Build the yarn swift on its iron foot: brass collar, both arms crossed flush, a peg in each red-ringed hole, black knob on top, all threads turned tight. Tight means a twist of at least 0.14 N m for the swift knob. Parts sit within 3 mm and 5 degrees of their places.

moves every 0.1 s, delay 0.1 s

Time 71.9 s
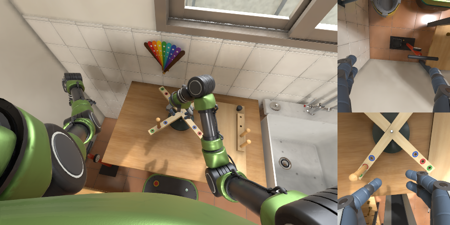C563 R517664333504600497598496481043t500469645i512529647m488530646e551652259 L374711361500600500482500402126t500575645i512426647m488426647e419635305

R587517492501526500500
R588518492501526500500
R588518492501526500500
R588517492502526500500
R588517492502525500500
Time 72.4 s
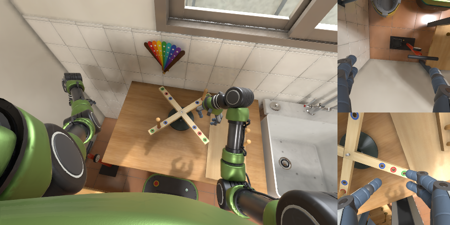C563 R551670331501600497586497449043t500469645i512529647m488530646e558655247 L374711361500600500482500402126t500575645i512426647m488426647e419635305

R588518493502525500500
R588519493501523500500
R587520493501521500500
R584522493501519499500
R578524493501516499500
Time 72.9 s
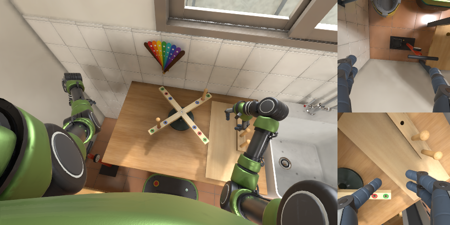C563 R584677328499600499565500424043t500469645i512529647m488530646e562655244 L374711361500600500482500402126t500575645i512426647m488426647e419635305

R562524494501512499500
R545522495501508499500
R526516497
hold
hold
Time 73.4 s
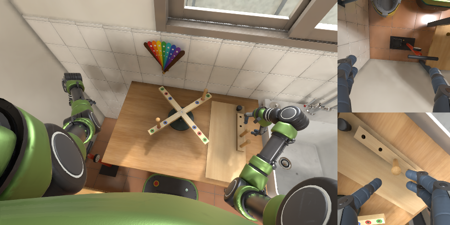C563 R607686326499600500552500414043t500469645i512529647m488530646e566654246 L374711361500600500482500402126t500575645i512426647m488426647e419635305

hold
hold
R501509499t500504500i500496500m500496500
R501518499t500505500i500495500m500495500
R500526499t500505500i500495500
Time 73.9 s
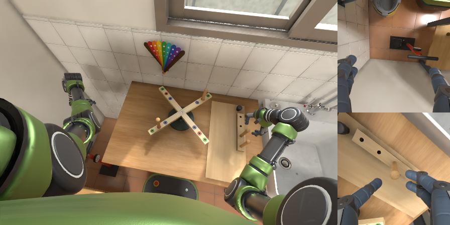C563 R608688326500600500551500414040t500471645i512528647m488528646e566654246 L374711361500600500482500402126t500575645i512426647m488426647e419635305

R500529499t500505500i500495500m500495500
R500529499t500505500i500495500m500495500
R501526499t500505500i500495500
R501518499t500505500i500495500m500495500
Rt500505500i500495500m500495500
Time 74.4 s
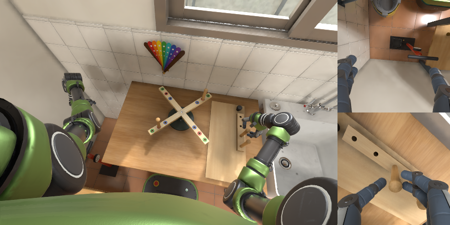C563 R608698327500600500551500414025t500479645i512521647m488521646e565655244 L374711361500600500482500402126t500575645i512426647m488426647e419635305

R500504499t500505500i500495500
Rt500505500i500495500m500495500
Rt500505500i500495500m500495500
Rt500505500i500495500
R501499499500501500500t500505500i500495500m500495500
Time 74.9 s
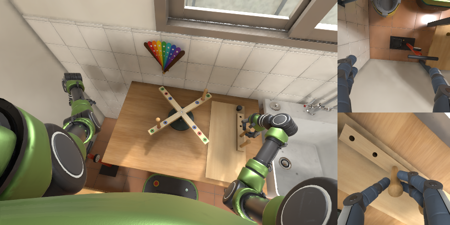C563 R608700327500600500551500414012t500486645i512514647m488515647e564655244 L374711361500600500482500402126t500575645i512426647m488426647e419635305

Rt500499500i500495500m500501500
R501498499t500503499i500498499m500497499
R500492499499500499500t500510496i500494497m500493497
R499483500498500498500t500516493i500491496m500488496
R496472502497499498500t500512495i500493497m500491497
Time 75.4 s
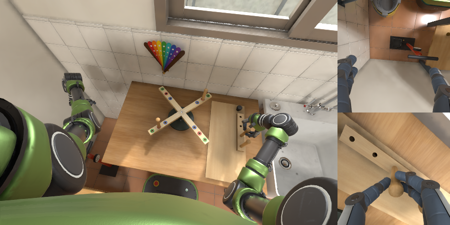C563 R608699327500600499550499414007t500488645i512510646m488514647e564655244 L374711361500600500482500402126t500575645i512426647m488426647e419635305

R490465505i500492497m500489496
R475462514499498500500
R459462523499497500500
R444467532500495500500t500511495m500488495
R436473537500495500500
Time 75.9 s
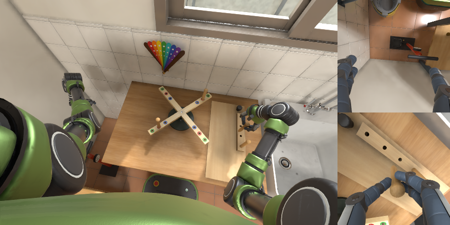C563 R600686332502600497553496415006t500489645i512510646m488515647e565654247 L374711361500600500482500402126t500575645i512426647m488426647e419635305

R431480539500494500500i500491496
R429485540500494501500t500512495m500488495
R428488540500493501500m500487495
R429489540501493501500t500513494i500491496
R429489540501493501500t500514493i500490495m500485494
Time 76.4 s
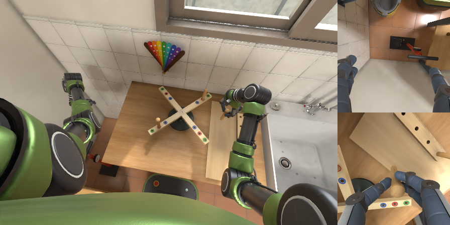C563 R573679347503600497559496420006t500489645i512510646m488514647e563653255 L374711361500600500482500402126t500575645i512426647m488426647e419635305

R429490541501493501500i500490496
R428490541501493501500
R428490541501493500500
R428489540501493500500
R429489540500493500500
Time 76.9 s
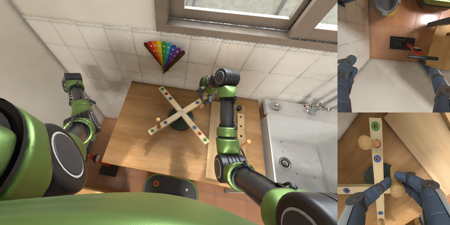C563 R545675364503600497567496426005t500489644i512509646m488514647e557649269 L374711361500600500482500402126t500575645i512426647m488426647e419635305

R429489540500493501500
R429491540500493501500
R429493540501493501500
R429497540501494501500
R433504538501495501500
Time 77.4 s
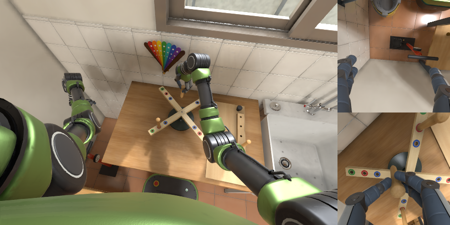C563 R516672380503600497574496433005t500489644i512509646m488514647e547639286 L374711361500600500482500402126t500575645i512426647m488426647e419635305

R440513534501496501500
R456520524
R473522514501498500500
R488517506
hold
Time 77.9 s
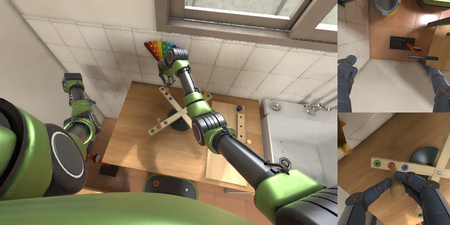C563 R497678391503600497577496436005t500489644i512509646m488514647e537626298 L374711360500600500482500402126t500575645i512426647m488426647e420635304

hold
R501501499501500501500
hold
hold
R501501500498500499500
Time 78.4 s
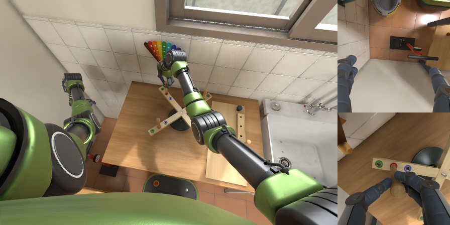C563 R496680392503600498577497436005t500489644i512509646m488514647e536626299 L374711360500600500482500402126t500575645i512426647m488426647e420635305

R501503501496500498500
R501506501
R501509500
R501512499499500500500
R501512499
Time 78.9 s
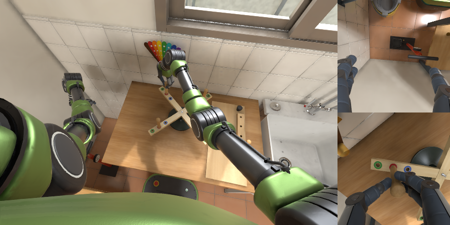C563 R496682392504600494577493437005t500489644i512509646m488514647e535623302 L374711360500600500482500402126t500575645i512426647m488426647e420635305

R501509499
Rt500513494m500484493
hold
R501499498
hold
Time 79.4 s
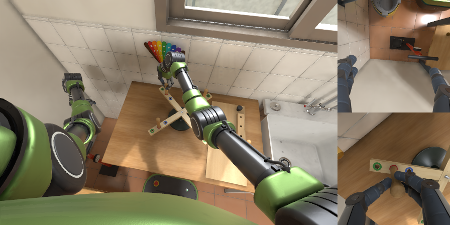C563 R496685393504600494577493437005t500489644i512509646m488514646e535622302 L374711360500600500482500402126t500575645i512426647m488426647e420635305

hold
Rt500510496i500493497m500488495
Rt500503499i500498499m500496499
Rt500499500i500501500m500501500
Rt500498500i500502500m500502500
Rt500497500i500503500m500503500
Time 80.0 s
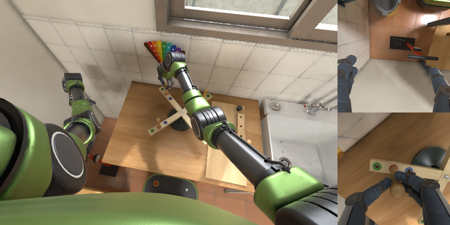C563 R496685392504600494577493437007t500488645i512510646m488515647e535622302 L374711360500600500482500402126t500575645i512426647m488426647e420635305

Rt500496500i500504500m500504500
Rt500487500i500515500m500512499
R501497499t500484500i500517500m500513499
R501489498m500509500
R501477498t500493500
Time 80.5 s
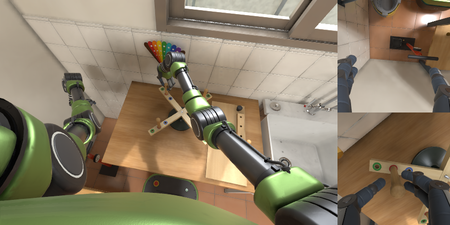C563 R496685392504600494577493437035t500474645i512525646m488527646e535622302 L374711360500600500482500402126t500575645i512426647m488426647e420635305

R502464497500501500500
R507454494500503500500
R521449484500507500500i500500501
R537451472500510500500
R553463459501513500500
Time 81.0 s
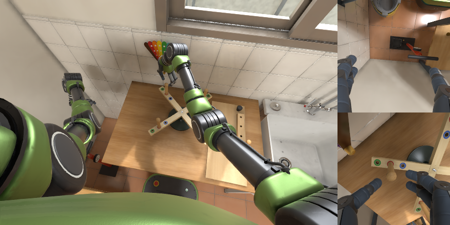C563 R499670390504600494574493433043t500470645i512530646m488529647e536624300 L374711360500600500482500402126t500575645i512426647m488426647e420635304

R564477451501515500500
R569493446501517500500
R571503445500519500500
R571510445500520501500
R571514445500521500500
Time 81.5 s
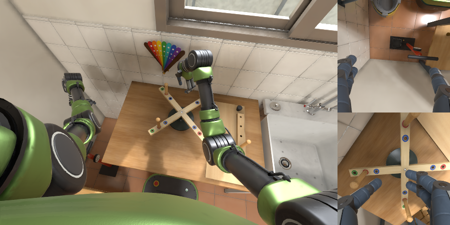C563 R523664372502600496558495419042t500470645i512529647m488529647e547640284 L374711361500600500482500402126t500575645i512426647m488426647e419635305

R572515445501521500500
R571516445501522500500
R572515445501522500500
R571515445501522500500
R571515446501522499500
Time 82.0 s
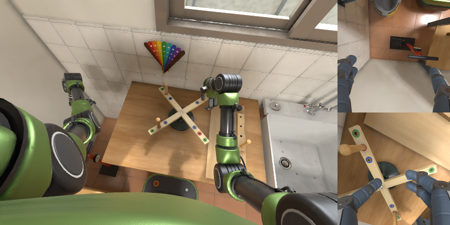C563 R551669352500600497533497406042t500470645i512529647m488529647e557651261 L374711361500600500482500402126t500575645i512426647m488426647e419635305

R571516446501522499500
R571515446501521499500
R571516446501520499500
R570516446501518499500
R569518446500517499500
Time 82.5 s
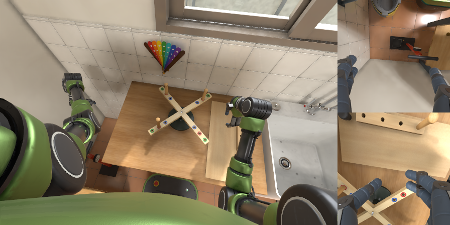C563 R578675331499600499504499400042t500470645i512529647m488529647e559655240 L374711361500600500482500402126t500575645i512426647m488426647e419635305

R567520448500515499500
R562522452500513499500
R549522462500510499500
R535521473500507499500
R521516484
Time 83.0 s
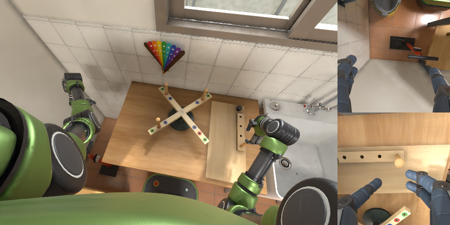C562 R601682315499600500487500401042t500470645i512529647m488529647e553655229 L374711361500600500482500402126t500575645i512426647m488426647e419635306

hold
hold
hold
hold
hold
R500507499t500504501i500494500m500495500
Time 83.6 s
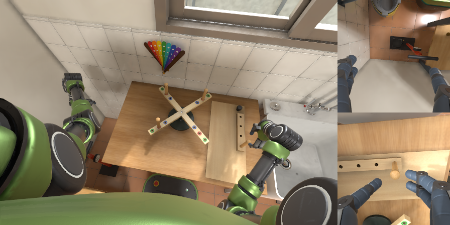C563 R606686311500600500484500401042t500470645i512529647m488529647e552655228 L374711361500600500482500402126t500575645i512426647m488426647e419635306

R499514499
R499523498t500504500i500494500m500495500
R500529498t500506500i500494500m500495500
R500531499t500506500i500494500m500495500
R501529499t500505500i500494500m500495500
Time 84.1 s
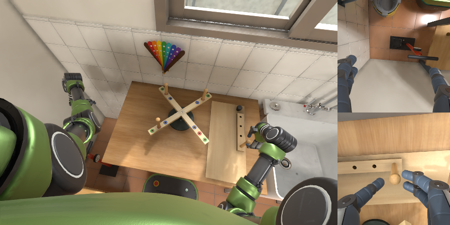C562 R605694311500600500484500401030t500476646i512522647m488523647e551655227 L374711361500600500482500402126t500575645i512426647m488426647e419635306

R501521499t500505500i500494500m500495500
Rt500506500i500494500m500495500
Ri500494500m500495500
Rt500506500i500494500m500495500
Rt500506500i500494500m500495500
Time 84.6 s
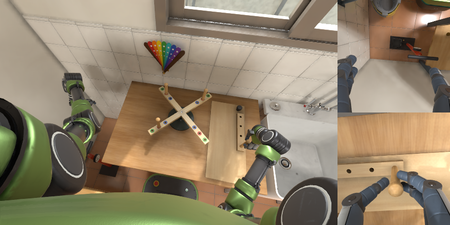C562 R606700311500600500484500401014t500484646i512513647m488516647e550655226 L374711361500600500482500402126t500575645i512426647m488426647e419635306

R500500499t500506500i500494500m500495500
R500498499t500502499i500498499m500499499
R500492499499500500500t500507497i500494497m500495498
R500483499498500501500t500513494i500490495m500490496
R498473500497498501500t500516492i500487494m500487495
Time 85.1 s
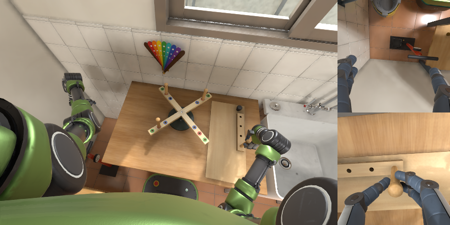C562 R605699311500600499484499401008t500487646i512510647m488514647e550655226 L374711361500600500482500402126t500575645i512426647m488426647e419635306

R491466501498495501500
R475462505499490500500m500486494
R458461509500484500500i500490496m500485494
R442466512500478500500
R431472514500474500500
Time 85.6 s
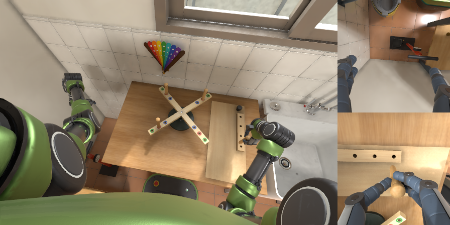C563 R597686313500600497495497400004t500489644i512507646m488514647e552655227 L374711361500600500482500402126t500575645i512426647m488426647e419635306

R426479515500471501500
R423484516500469501500
R422488517500469501500
R422490516500470501500
R425494516500473501500
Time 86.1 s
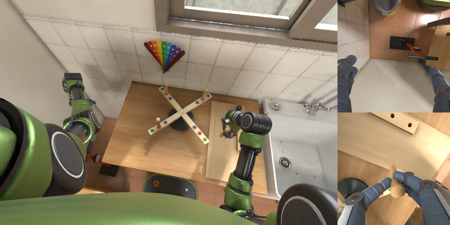C562 R568678319502600497534497406004t500489644i512507646m488514647e555655226 L374711361500600500482500402126t500575645i512426647m488426647e419635306

R431498514500478501500
R445504511500484501500
R460508507500489501500
R478508504
hold
